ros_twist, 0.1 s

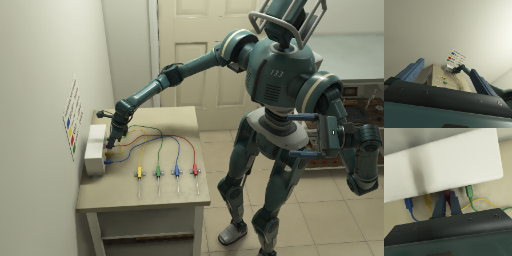R 620 -367 49, 32 -20 -93, -52 -85 0, 12. L 354 337 461, 72 -69 -7, -64 -69 34, 110. Base. Camera 1093 806 1144, -48 -61 -63, -80 60 3

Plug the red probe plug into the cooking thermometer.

right_twist: {linear: {x: -0.009, y: 0.007, z: -0.001}, angular: {x: 0.00, y: 0.00, z: 0.00}}
right_gripper: {position: 0.000}
left_twist: {linear: {x: 0.000, y: 0.000, z: 0.000}, angular: {x: 0.00, y: 0.00, z: 0.00}}
left_gripper: {position: 0.110}
cmd_vel: {linear: {x: 0.000, y: 0.000}, angular: {z: 0.00}}
